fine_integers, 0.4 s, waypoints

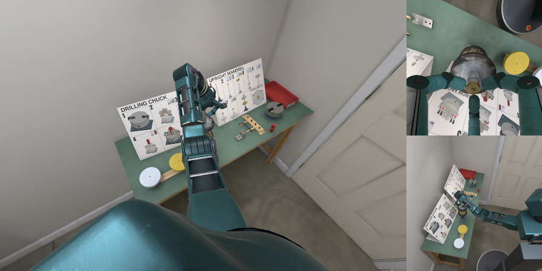R 453 438 264, -1 0 -100, -94 33 1, 28, tips 0 -23 136, 18 11 137, -19 11 136. Base. Head 46 52. Camera 82 54 825, 42 44 -79, 72 -69 0
45350,43786,26351,18104,-25629,-62,2760,0,-2307,13569,1838,1061,13655,-1905,1100,13605,0,0,0,8063,9134

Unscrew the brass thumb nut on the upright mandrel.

45504,43818,26396,10361,-29644,-42,1802,0,-1858,13580,1454,897,13575,-1553,855,13600,0,-1,-3,8061,9134
